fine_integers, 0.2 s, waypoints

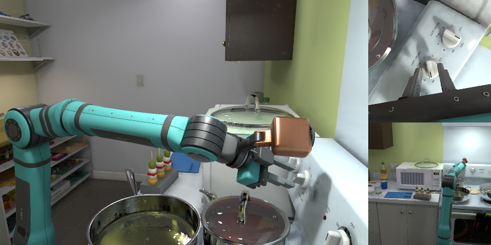R 853 -207 227, 87 17 -45, 22 68 69, 32. Base. Camera 642 -783 491, -5 97 -23, 100 5 -2
85305,-20654,22678,7217,19838,6708,3229,0,0,0

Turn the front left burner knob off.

86441,-20862,22510,7216,19810,6706,3229,11,20,0
